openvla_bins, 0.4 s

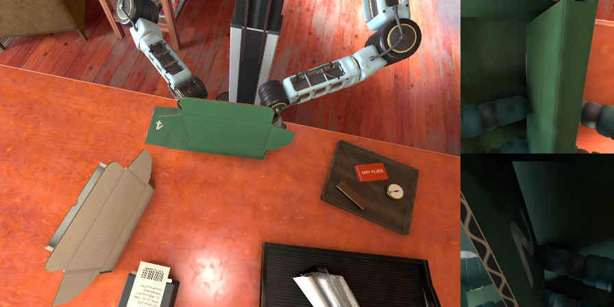R -107 -74 843, -2 39 92, 99 12 -3, 0, tips 18 -6 107, 19 8 107, -19 7 105, -19 -7 105. L 113 -57 828, 1 39 92, 99 10 -5, 14, tips 19 17 107, 19 -13 103, -19 -13 104, -19 15 104. Base. Camera 744, 2 -39 -92

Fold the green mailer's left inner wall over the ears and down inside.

128 128 128 128 128 128 0 128 128 128 128 128 128 128 128 128 128 128 128 129 129 130 127 130 127 0 128 123 127 128 134 128 128 133 128 128 122 127 128 128 128
